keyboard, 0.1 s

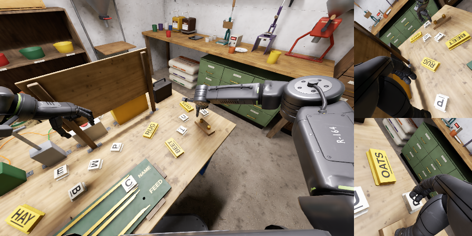R 125 463 494, -1 100 -1, 34 1 94, 56, tips 13 5 104, 20 73 105, 5 74 105, -8 34 55, -18 33 50. L -312 297 237, 0 100 1, -62 0 -79, 56, tips 13 -5 105, 20 -73 105, 5 -74 105, -8 -34 55, -18 -33 50. Base. Camera 539, 0 72 69, 100 0 0

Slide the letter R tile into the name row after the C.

R> d10 f4 w12 e6
